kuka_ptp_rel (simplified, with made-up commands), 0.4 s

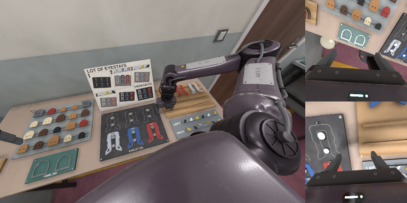R joints 104 66 -125 117 -67 -5 -26, 388 -299 58, 0 0 -100, -27 -96 0, 84. L joints -22 131 22 107 -71 33 129, 446 361 274, 0 0 -100, 0 -100 0, 110. Torso joints 800. Base. Head -31 53. Camera 119 -39 635, 51 -32 -80, -52 -85 0

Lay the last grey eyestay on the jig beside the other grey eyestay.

R: PTP_REL {A1 1.55, A2 11.11, A3 -0.01, A4 -9.60, A5 -2.35, A6 2.22, A7 -19.50}
L: PTP_REL {A1 -0.03, A2 0.08, A3 0.04, A4 -0.09, A5 -0.02, A6 0.09, A7 -0.03}
